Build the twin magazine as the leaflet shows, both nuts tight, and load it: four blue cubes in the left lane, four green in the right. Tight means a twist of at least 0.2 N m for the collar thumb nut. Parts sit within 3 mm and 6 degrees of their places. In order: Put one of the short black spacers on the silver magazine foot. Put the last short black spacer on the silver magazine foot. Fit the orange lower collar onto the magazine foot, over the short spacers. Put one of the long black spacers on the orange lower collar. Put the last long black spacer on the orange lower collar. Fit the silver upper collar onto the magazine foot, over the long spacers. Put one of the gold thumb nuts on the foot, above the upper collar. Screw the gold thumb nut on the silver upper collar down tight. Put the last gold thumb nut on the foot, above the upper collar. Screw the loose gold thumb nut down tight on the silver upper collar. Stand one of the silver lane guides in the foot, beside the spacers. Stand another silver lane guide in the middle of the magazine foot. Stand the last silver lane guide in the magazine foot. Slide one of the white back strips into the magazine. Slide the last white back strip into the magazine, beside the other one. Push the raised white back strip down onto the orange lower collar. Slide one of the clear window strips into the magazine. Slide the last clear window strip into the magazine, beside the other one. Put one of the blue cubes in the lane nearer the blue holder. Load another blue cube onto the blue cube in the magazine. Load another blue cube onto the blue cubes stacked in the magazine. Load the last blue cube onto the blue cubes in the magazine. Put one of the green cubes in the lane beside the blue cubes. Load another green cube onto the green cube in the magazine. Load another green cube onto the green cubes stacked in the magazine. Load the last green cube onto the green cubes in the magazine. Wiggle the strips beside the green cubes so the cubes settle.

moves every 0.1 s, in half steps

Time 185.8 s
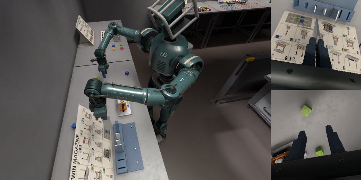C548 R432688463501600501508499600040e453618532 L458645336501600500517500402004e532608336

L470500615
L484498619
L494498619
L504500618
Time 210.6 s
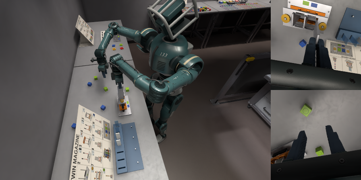C548 R432688463501600500508499600040e453618532 L472660400500600500516500401004e523609344

L500506497
L499506496
hold
L497506497
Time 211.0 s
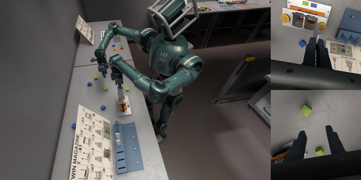C548 R432688463501600500508499600040e453618532 L472660399500600500516500401004e523609344

L496506498
L495506497
L495504497
L493506498
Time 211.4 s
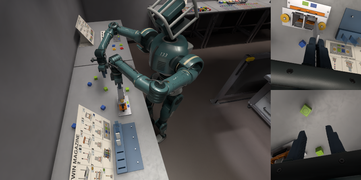C548 R432688463501600500508499600040e453618532 L472660399501600500516500401004e522610344

hold
L494506499
L496504501
L496506501
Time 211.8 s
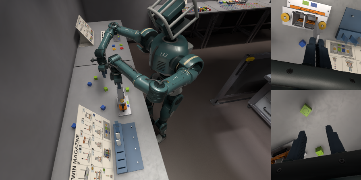C548 R432688463501600500508499600040e453618532 L471660399501600500516500401004e522610345

L496506501
L496504501
L497504503
L497506503
